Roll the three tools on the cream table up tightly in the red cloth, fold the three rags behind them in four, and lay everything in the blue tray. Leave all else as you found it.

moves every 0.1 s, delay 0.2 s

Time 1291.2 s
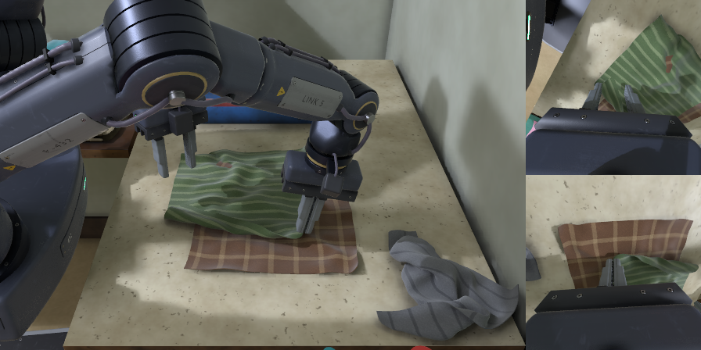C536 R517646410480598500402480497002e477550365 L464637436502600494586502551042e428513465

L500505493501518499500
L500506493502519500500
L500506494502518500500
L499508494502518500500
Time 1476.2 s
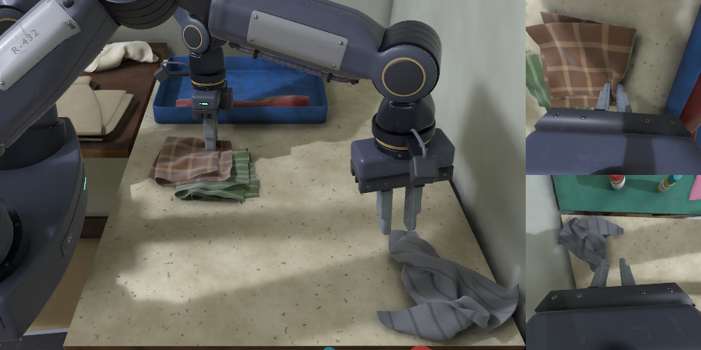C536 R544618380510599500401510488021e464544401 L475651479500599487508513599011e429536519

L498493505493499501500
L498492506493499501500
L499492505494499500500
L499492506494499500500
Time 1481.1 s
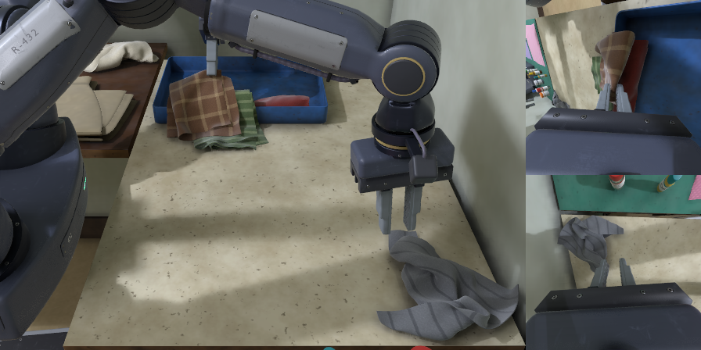C536 R544618380510599500401510488021e464544401 L473630517499580440500560580011e404549538

L499500511
L498500511
L498501512
L499501511
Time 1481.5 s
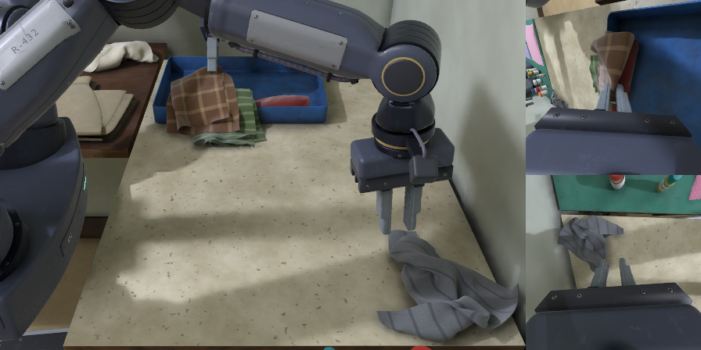C536 R544618380510599500401510488021e464544401 L473630522499580440500560580011e404551539

L499500510
L499499508
L499499506
L499500503
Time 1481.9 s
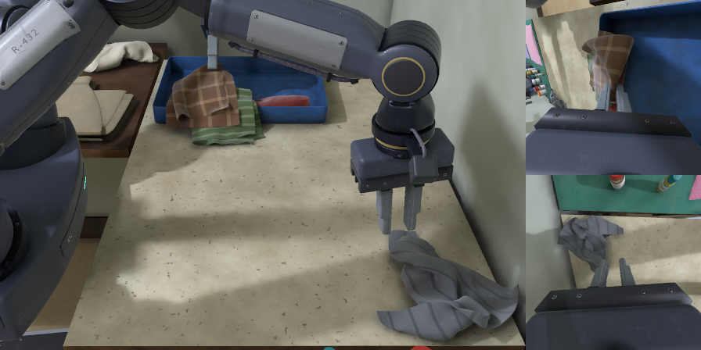C536 R544618380510599500401510488021e464544401 L473631526499580440500560580011e404552540

hold
hold
hold
hold
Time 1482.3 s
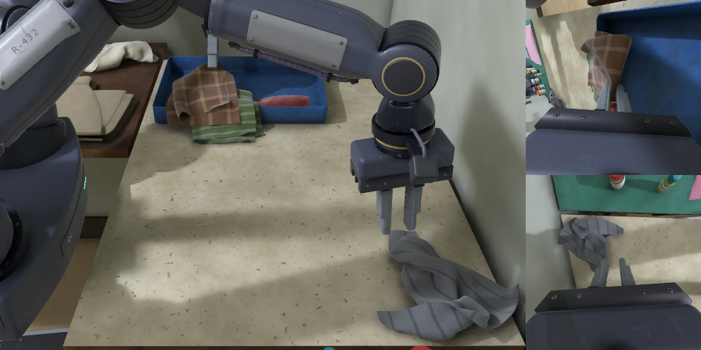C536 R544618380510599500401510488021e464544401 L473631527499580440500560580011e405553540

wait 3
L500499500
L499499502
L499501504
L499502505
L499503506
L499502508501500500500
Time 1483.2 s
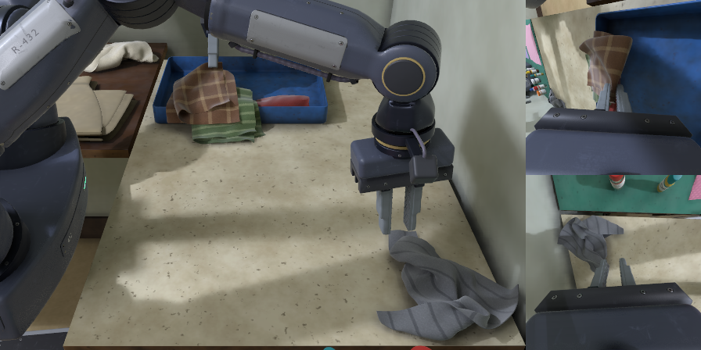C536 R544618380510599500401510488021e464544401 L473632529499580440500560580011e405554540

L499503508
L499503508502500499500
L499503509
L499503509e500507503
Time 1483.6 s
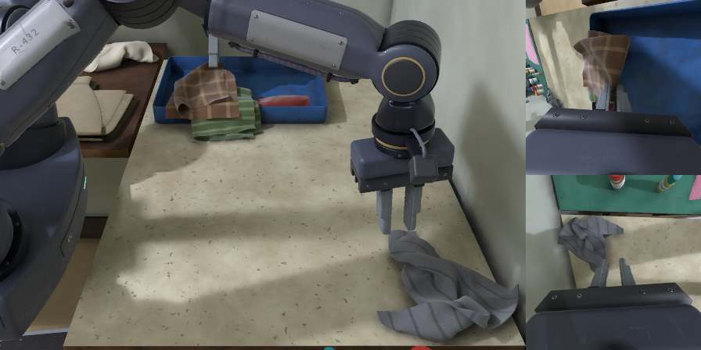C536 R544618380510599500401510488021e464544401 L473633532499580440500560580011e406555541

L499503508501500500500e501508503
L499502508502500500500
L499501509503500500500
L499502509
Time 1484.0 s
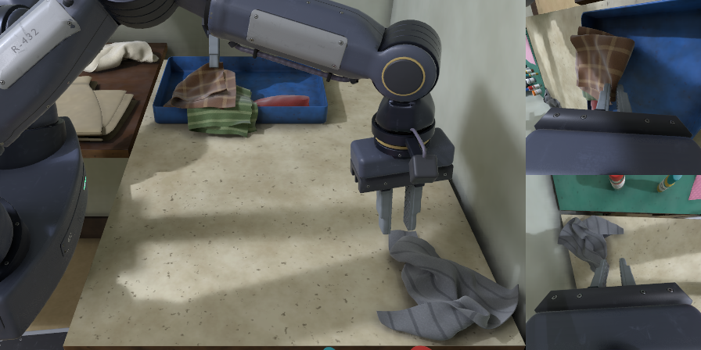C536 R544618380510599500401510488021e464544401 L473635536500581442501558581011e406557542

L499502509502500500500
L499502509502500500500
L499502510503500500500
L499502511
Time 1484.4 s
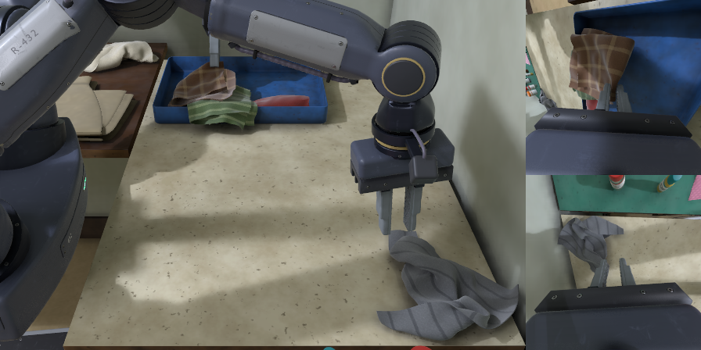C536 R544618380510599500401510488021e464544401 L473636539500583444501556583011e407558542

L500502512502499500500
L500502512502499500500
L500501511
L500500509
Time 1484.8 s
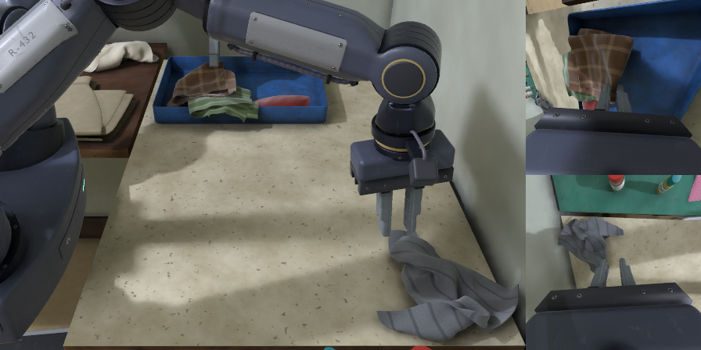C536 R544618379510599500401510488021e464545401 L472637542499584446501554584011e407560542

L501500509501499499500
L500501502500500500500 B500500500
hold
hold
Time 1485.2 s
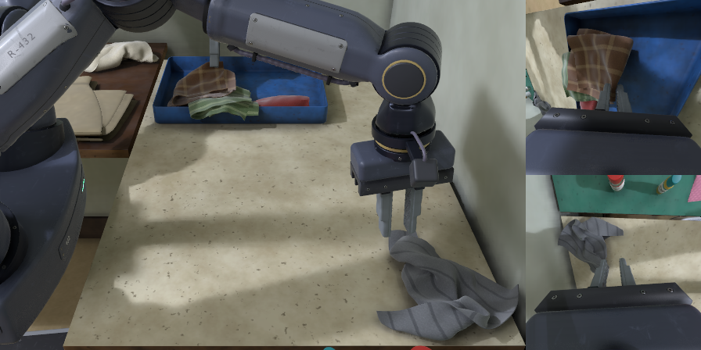C536 R544618379510599501401510488021e464545401 L473637543499585447501553585011e408560542

hold
hold
L499502499500500500500
L499504496
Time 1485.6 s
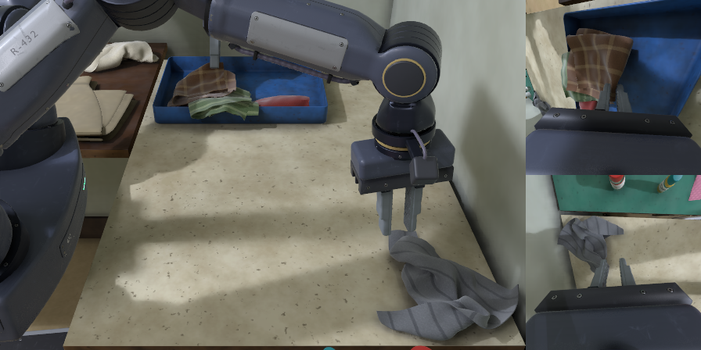C536 R544618379510599500401510488021e464545401 L472638543498584447501554584011e408560542

L499506493
L499504493
L499501496
hold
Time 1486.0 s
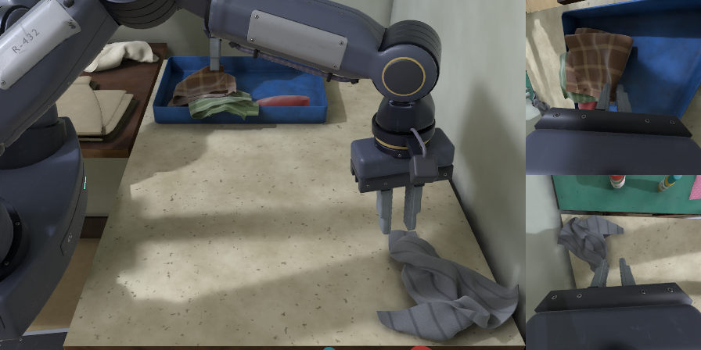C536 R544618380510599500401510488021e464544401 L473640541498584446501554584011e408560542

hold
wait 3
L499499499501500500500
hold
L499499499503500500500
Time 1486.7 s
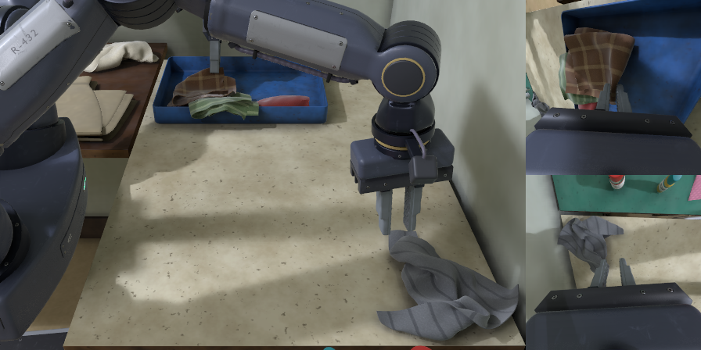C536 R544618380510599500401510488021e464544401 L473640541498584446501554584011e408559542

L499499499504500500500
L499498498506500500500
L500498498506500499500
L500498498506500499500
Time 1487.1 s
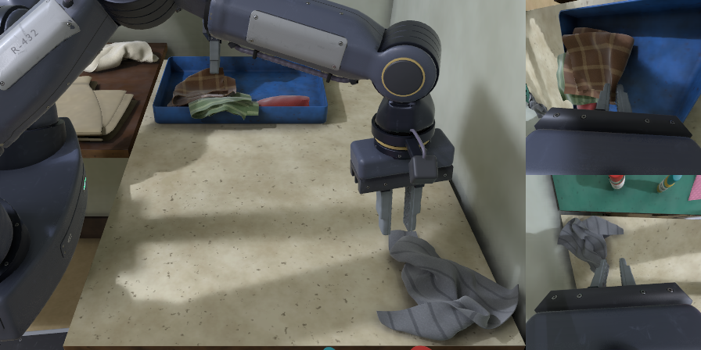C536 R544618380510599500401510488021e464544401 L472640541498587450501550587011e407557541

L499499499506499500500
L499499499507499500500
L499498499507500499500
L499498499507500500500
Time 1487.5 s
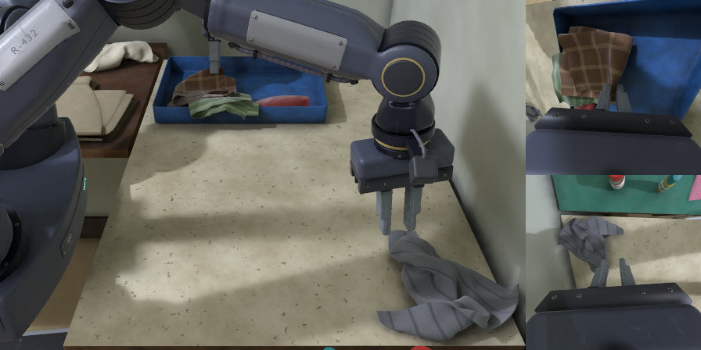C536 R544618380510599500401510488021e464544401 L472640540499591458501542591011e406553539

L499498499506500500500
L500498499506500500500
L499499499506500500500
L499498499506500500500
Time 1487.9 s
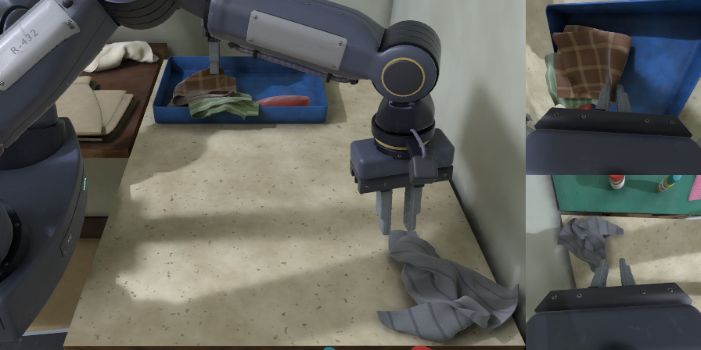C536 R544618380510599500401510488021e464544401 L473640540499594466501534594011e406549537

L499498498505500499500
L499498499504500499500
hold
hold
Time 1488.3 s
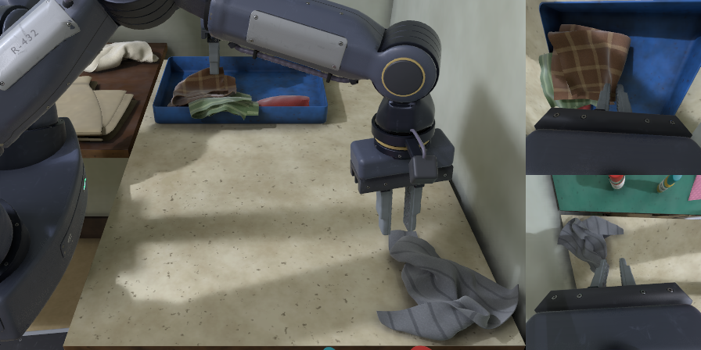C536 R544618380510599500401510488021e464544401 L473640540500597474501526597011e406545536

hold
hold
Le507495495
Le512489490
L500499499501500500500e515486487
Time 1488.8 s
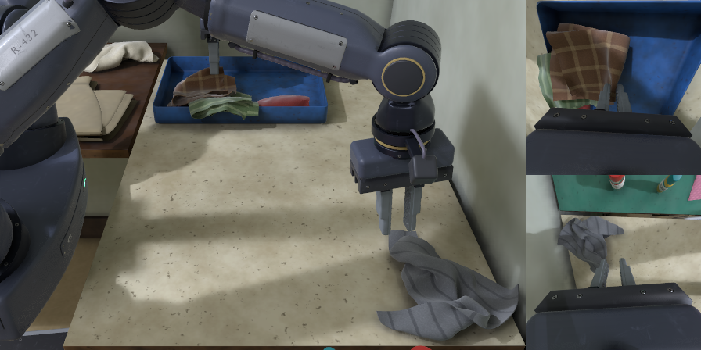C536 R544618380510599500401510488021e464544401 L472640540500597475501525597011e407545535

Le515488488
Le515489487
Le515490487
Le515491487
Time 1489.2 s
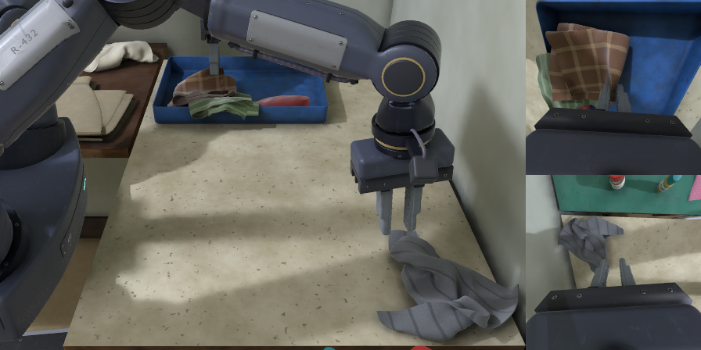C536 R544618380510599500401510488021e464544401 L473640540500597475501525597011e412539530

Le512493490
hold
hold
hold
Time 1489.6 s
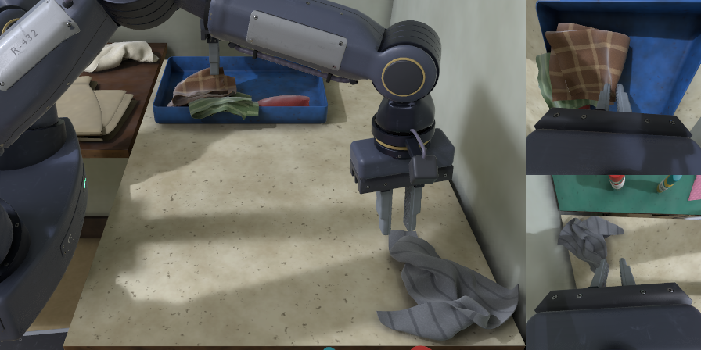C536 R544618380510599500401510488021e464544401 L473640540500597475501525597011e416536525

L499499500
L499499501501500500500
L500499504502500500500
L500500506503500500500
L500500507504500500500
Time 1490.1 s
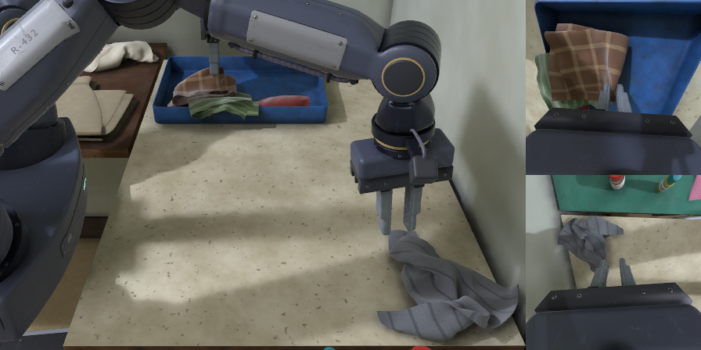C536 R544618380510599500401510488021e464544401 L473640541500597477501523597011e417536525

L500500508505500500500
L500500509505500500500
L499501510504500500500
L499501509504500500500
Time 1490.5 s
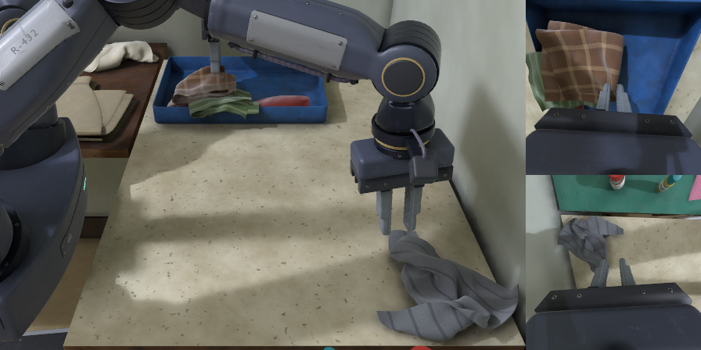C536 R544618380510599500401510488021e464544401 L473641545500598482501518598011e417536525

L499500509505500500500
L500500509505500500500
L500500510505500500500
L500501509504500500500
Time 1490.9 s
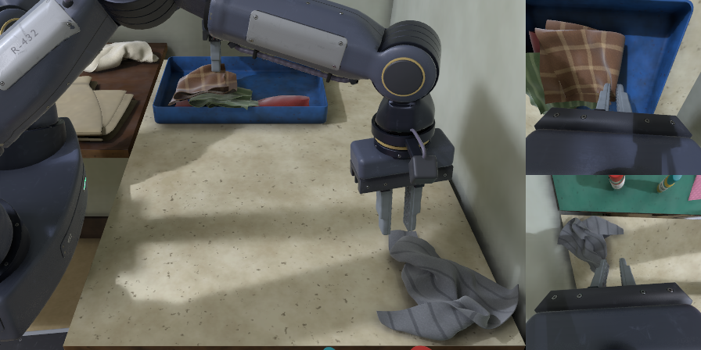C536 R544618380510599500401510488021e464544401 L473641549500599488501512599011e418536525

L500500507504500500500
L499500504
L499499502
hold
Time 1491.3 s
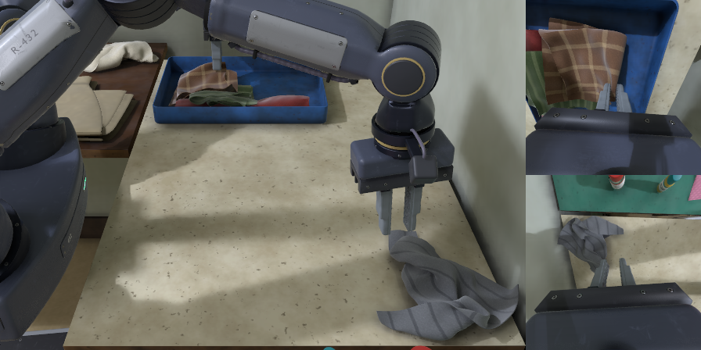C536 R544618380510599500401510488021e464544401 L473642552499600493501507600011e419536525

hold
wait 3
L499498499
hold
hold
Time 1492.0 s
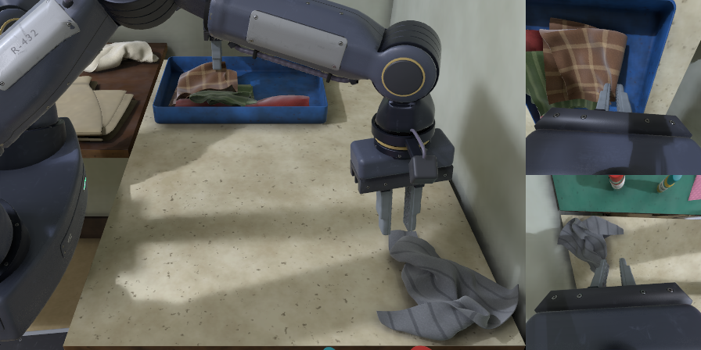C536 R544618380510599500401510488021e464544401 L473642553499600493501507600011e419536525

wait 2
L499499500501500500500
L499500501
L500501503502500499500
L500502504
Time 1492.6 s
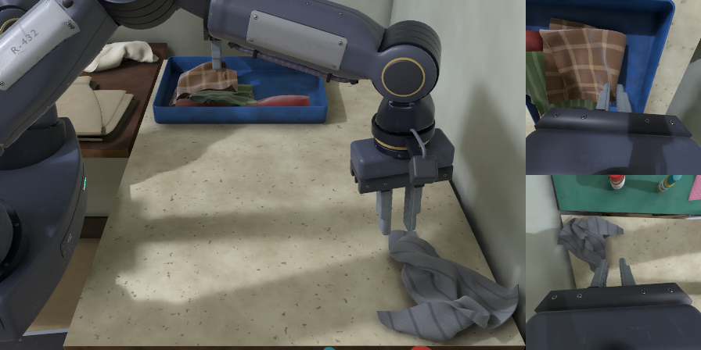C536 R544618380510599500401510488021e464544401 L473642553499600494501506600011e419536525

L499502505502499500500
L499501505502499500500
L500501505503500500500
L500501505
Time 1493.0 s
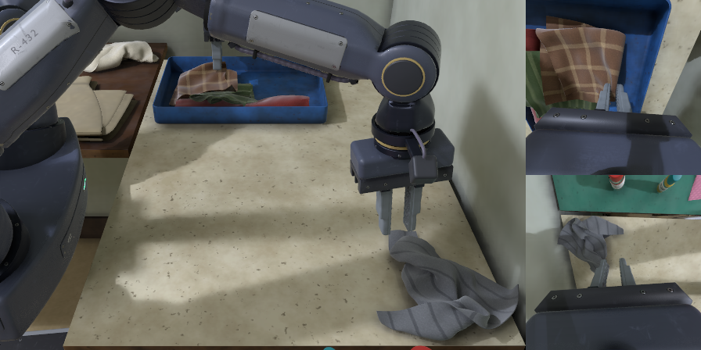C536 R544618380510599500401510488021e464544401 L473643555500600496500504600011e419537525

L500502505502500500500
L499502505502500500500
L499502504502500499500
L500502504502500499500
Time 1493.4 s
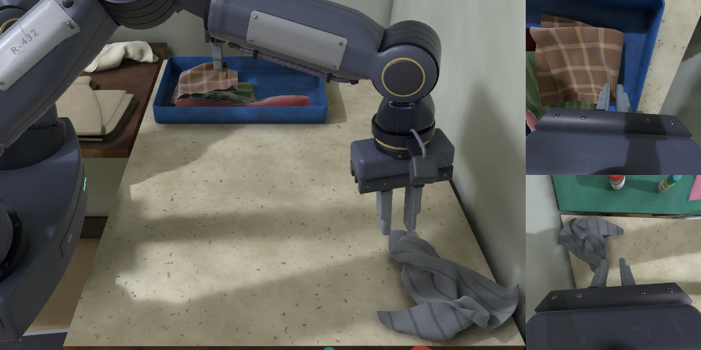C536 R544618380510599500401510488021e464544401 L473644558500600499501501600011e420538525

L499503504502500500500
L499503504
L499503504502500500500
L499503504
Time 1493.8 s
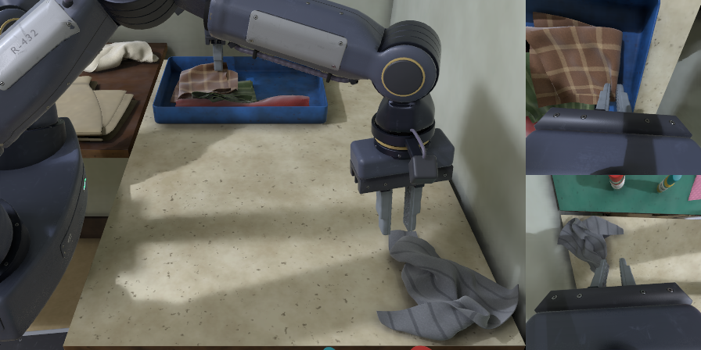C536 R544618380510599500401510488021e464544401 L473646560500600502501498600011e421539526

L499504503
L499503503501500500500
L499503502
L500501501501500500500
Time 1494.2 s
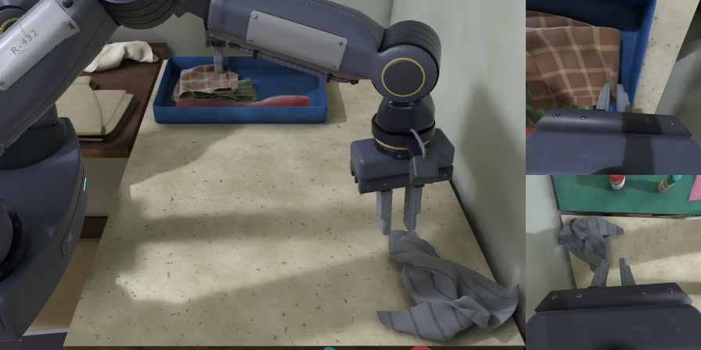C536 R544618380510599500401510488021e464544401 L473648562500600503501497600011e421540526

hold
L500499500
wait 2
L499499499
hold
